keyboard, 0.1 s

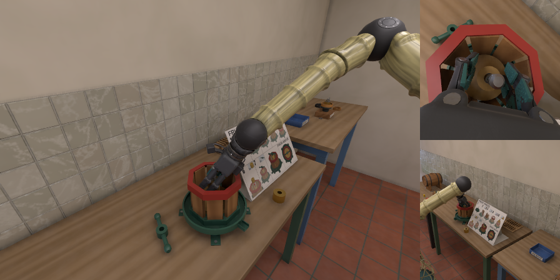R -5 426 525, -49 85 19, 36 0 93, 56. Base. Camera 575, -1 45 89, 100 2 0

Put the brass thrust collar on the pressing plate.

> d1 r13
